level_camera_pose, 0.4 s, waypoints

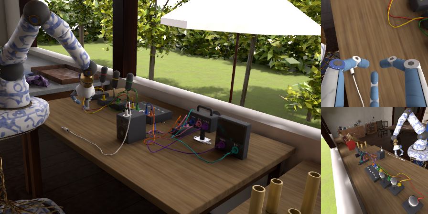R -372 498 1531, -24 85 46, 97 25 5, 27, tips 0 -22 133, 18 11 133, -19 10 133. Base. Camera 1376, 1 31 95, 100 -5 0
R407625633476585546597525505027t500500500i500500500m500500500 B500500500

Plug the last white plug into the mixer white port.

R400628622471585545582546465026
